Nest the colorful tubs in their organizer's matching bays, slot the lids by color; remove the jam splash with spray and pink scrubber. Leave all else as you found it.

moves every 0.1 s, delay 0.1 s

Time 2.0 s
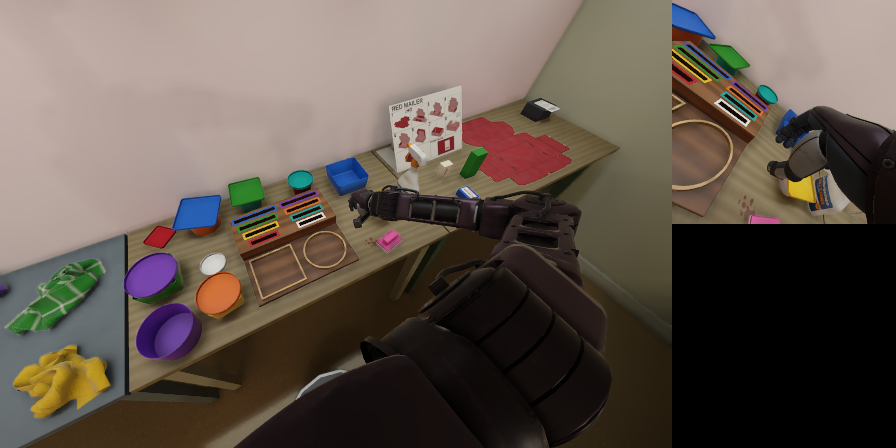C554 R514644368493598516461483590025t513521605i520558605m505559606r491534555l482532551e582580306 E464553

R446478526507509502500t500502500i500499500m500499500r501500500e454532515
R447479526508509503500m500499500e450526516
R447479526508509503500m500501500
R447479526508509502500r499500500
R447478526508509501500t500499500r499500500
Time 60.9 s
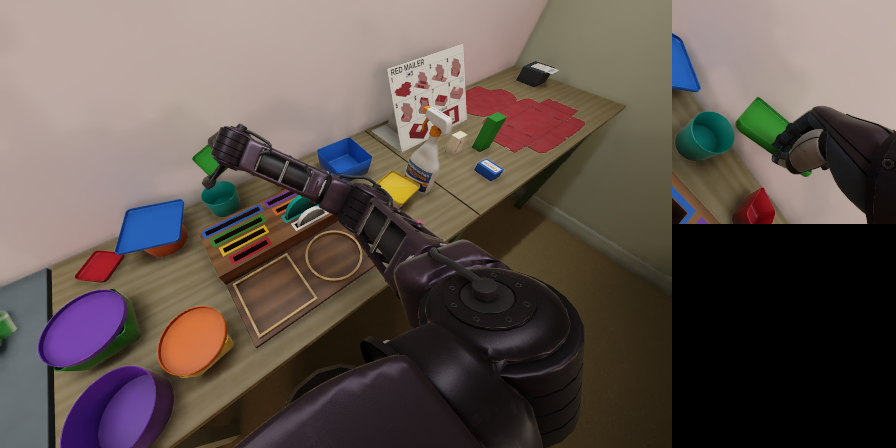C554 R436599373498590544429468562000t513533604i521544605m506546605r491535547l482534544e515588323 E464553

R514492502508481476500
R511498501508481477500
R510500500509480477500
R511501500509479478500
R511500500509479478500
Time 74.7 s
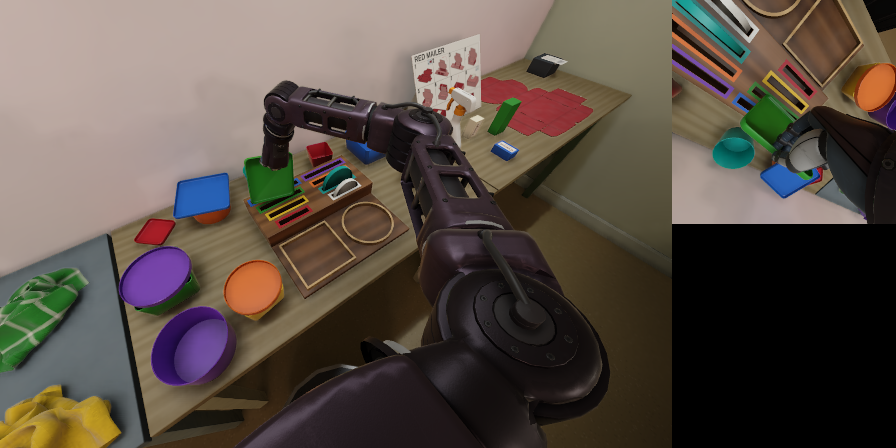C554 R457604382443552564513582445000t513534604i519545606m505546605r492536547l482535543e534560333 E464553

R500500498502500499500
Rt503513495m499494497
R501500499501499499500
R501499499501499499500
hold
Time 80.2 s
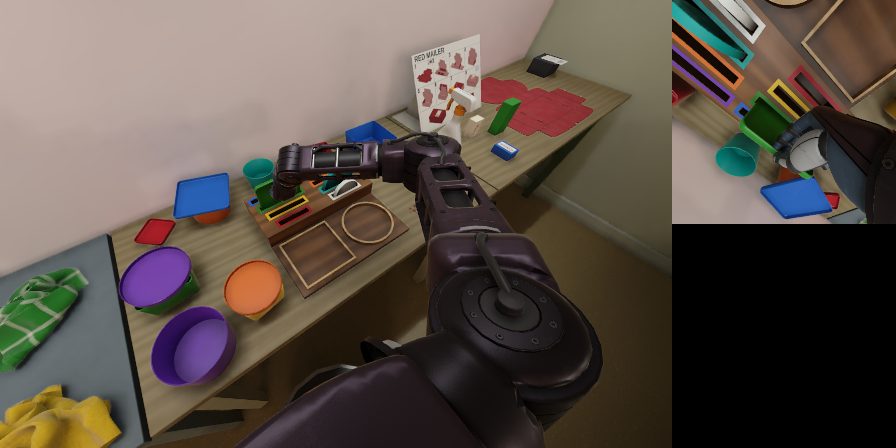C554 R460620375442531575515595472000t512534604i519544605m504546605r492536547l482535543e541570331 E464553

hold
Rt502506498i499495498m500497498
Rt500499500i500499500m500499500
Rt500498500i500502500m500502500
Rt500497500i500504500m500504500
Rt501495500i500508500m500507500r500500501l500500501
Rt501495500i500507500r500497503l501498502
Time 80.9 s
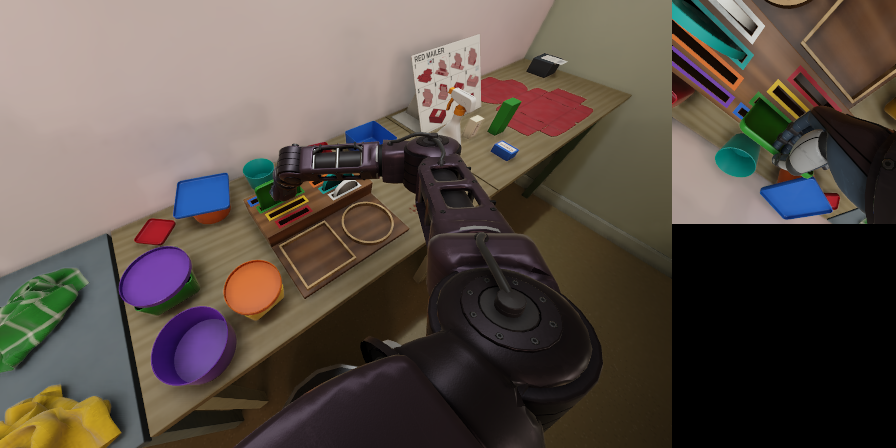C554 R460620375442531575515595472004t511531604i519547606m504549605r492536547l482535543e541570331 E464553

Ri500504500m501503500r500499504l500498504
Rr500498504l500499503
R503497495r500500505l500500502
R508492488l501500504
R511484484r500500503
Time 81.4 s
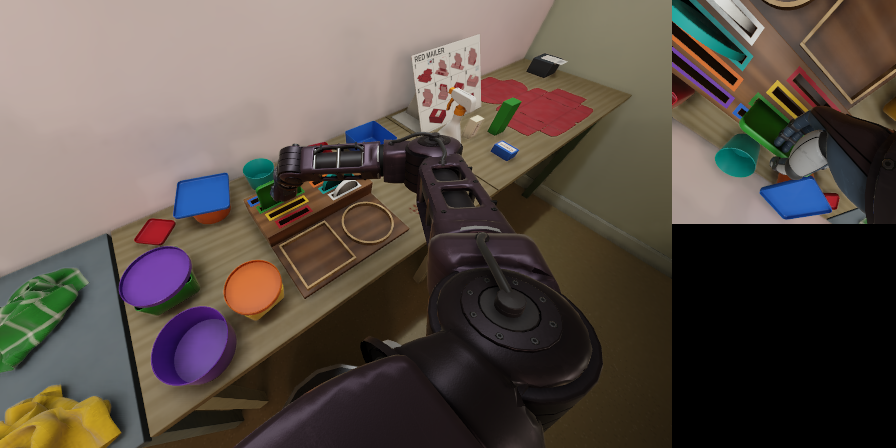C554 R461620374443531576515595472013t512527604i519553606m505553605r492534553l482533547e542570331 E464553

R510475485l501499502
R510473491499505502500l500500501
R514477497498513506500
R518486502497520509500e512494498
R521495506496525511500
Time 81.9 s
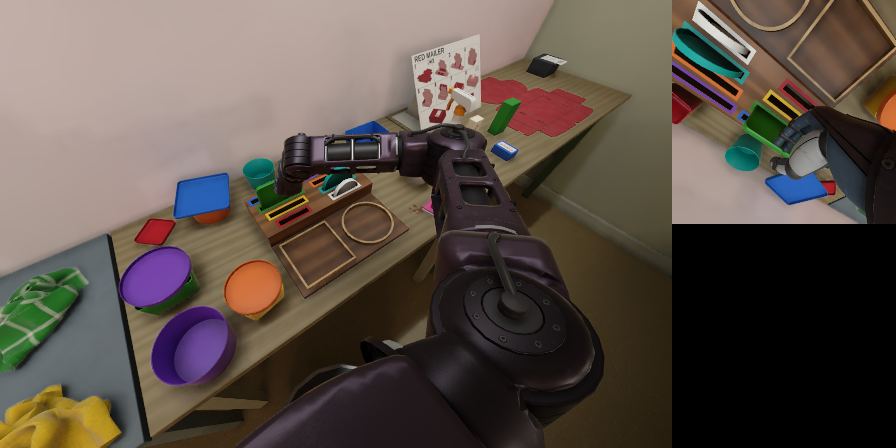C554 R467609370449530581507595469013t512526604i519553606m505553605r492534555l482533550e549566330 E464553

R522501508495527512500
R522503508495528513500
R522503507496528513500
R522503508497527514500
R522503508497527514500
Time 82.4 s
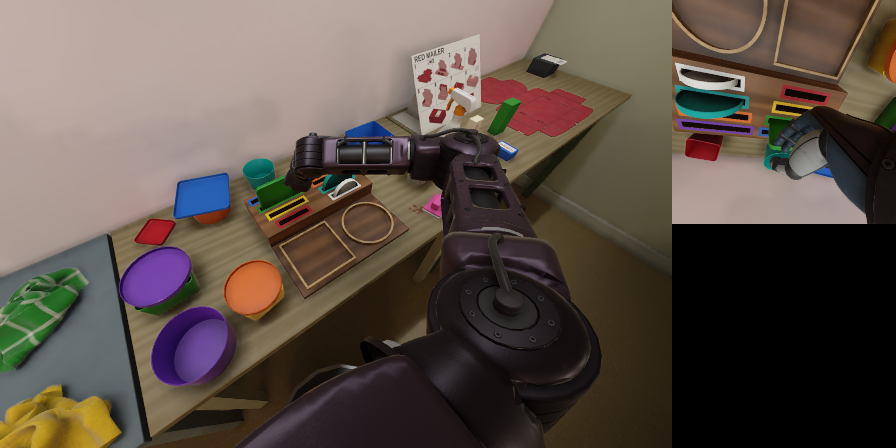C554 R479610375484530594472590467013t512526604i519553606m505553605r492534555l482533550e554567329 E464553

R522503508497527514500
R522502509498527514500
R522502509499527515500
R522503509499527515500
R522502509499527515500
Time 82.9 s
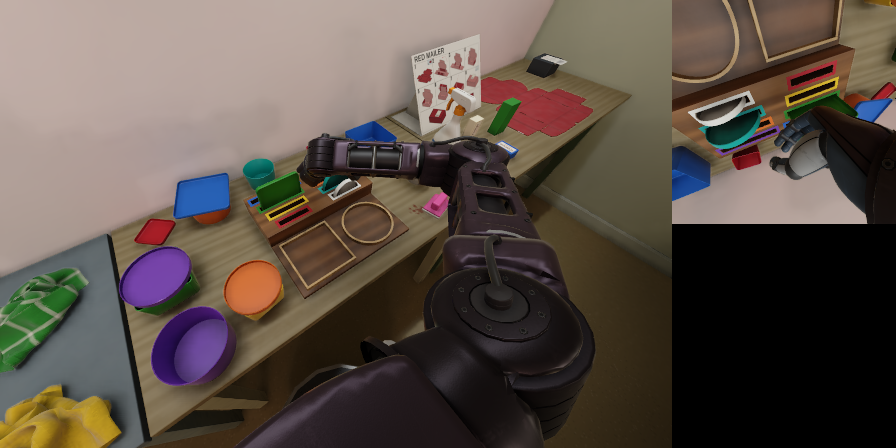C554 R492611380520534592438577485013t512526604i519553606m505553605r492534555l482533550e558569326 E464553

R523502510499526515500
R523502510500526516500
R523502510501526516500
R523502510502526516500
R524502510502526516500
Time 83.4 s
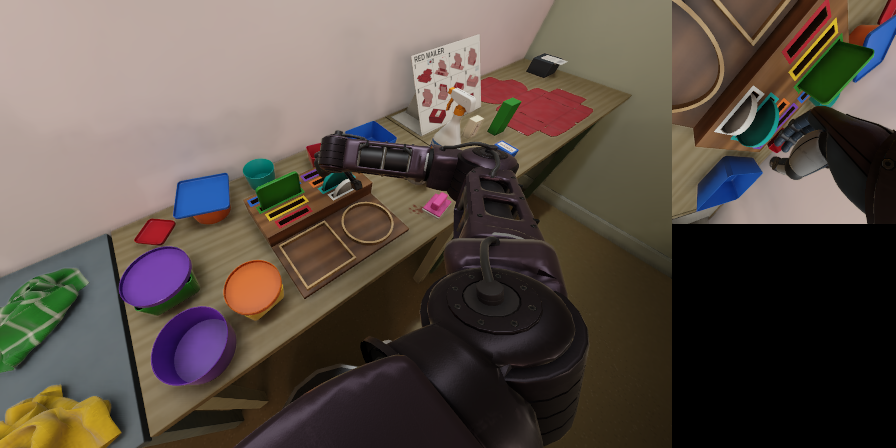C554 R504613385548544576420558517013t512526604i519553606m505553605r492534555l482533550e561571324 E464553

R524502511502525516500
R525502511503525517500
R525502511504526517500
R525502510504526517500
R525501510505525517500e507498497
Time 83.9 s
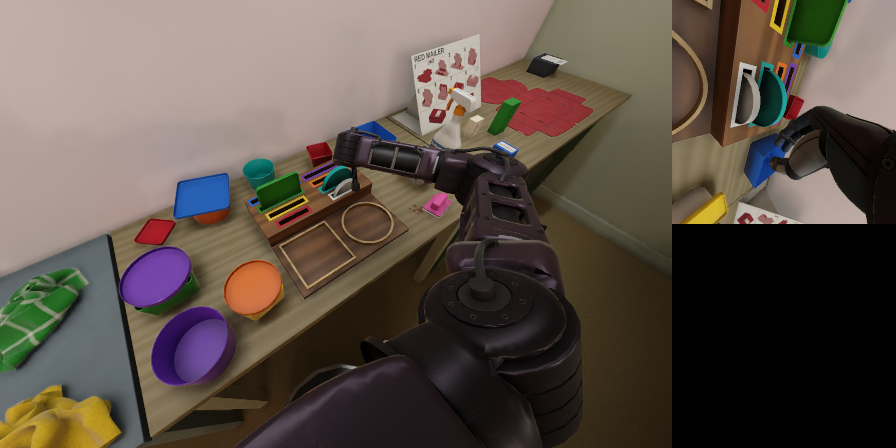C554 R517615390562557553423533554013t512526604i519553606m505553605r492534555l482533550e565572322 E464553

R525501510506525516500
R526502511506525516500
R526502511507525517500
R527502510508524517500
R527501510509524517500
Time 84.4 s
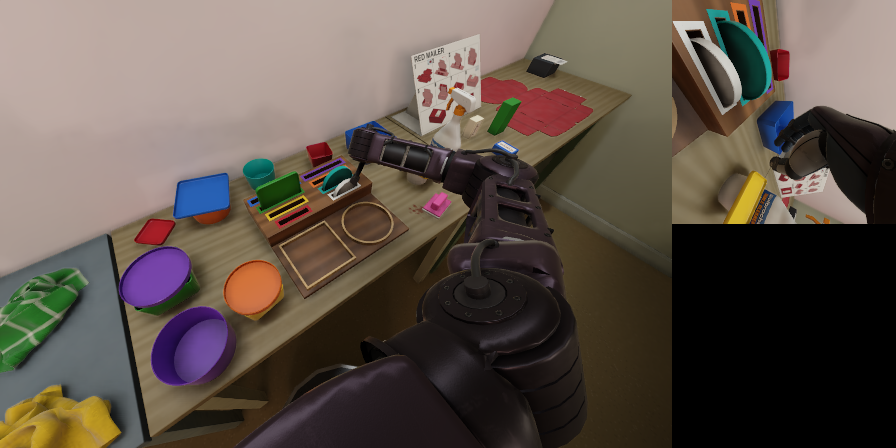C554 R530617395562571533448507585013t512526604i519553606m505553605r492534555l482533550e568573321 E464553

R526501510509524516500
R526502510509524516500
R527503510510524516500
R528502510511524516500
R527502509512524516500
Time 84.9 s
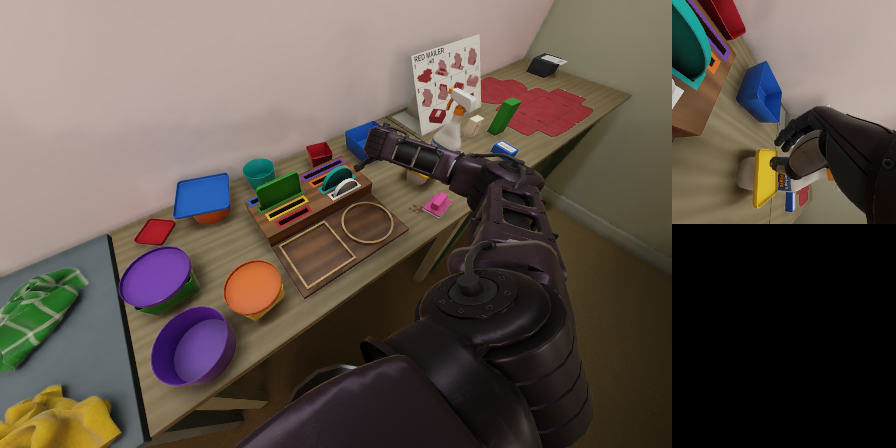C554 R543618400551583521488483598013t512526604i519553606m505553605r492534555l482533550e570574319 E464553

R527502509513524515500
R527503509513523515500
R527502509514523514500
R528502508514523514500
R526502507514521513500
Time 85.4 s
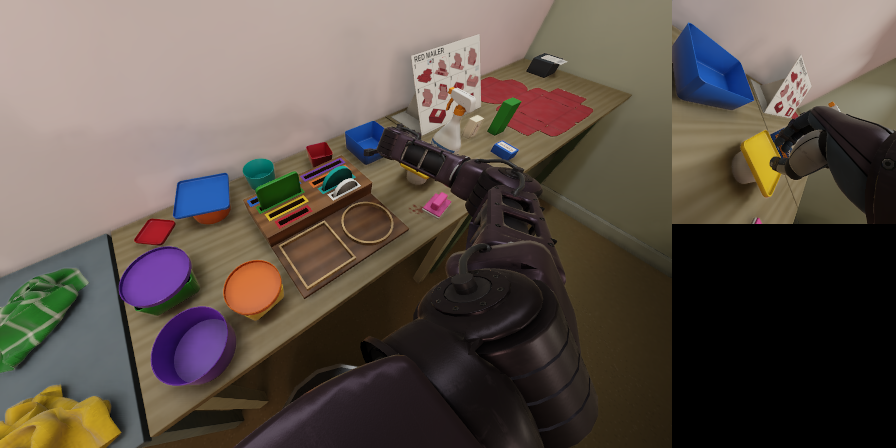C554 R556620405537590523533465587013t512526604i519553606m505553605r492534555l482533550e570576318 E464553

R522502507513518511500e497503500
R517502506511515509500
R513501504508511506500
R508500501505507504500
hold
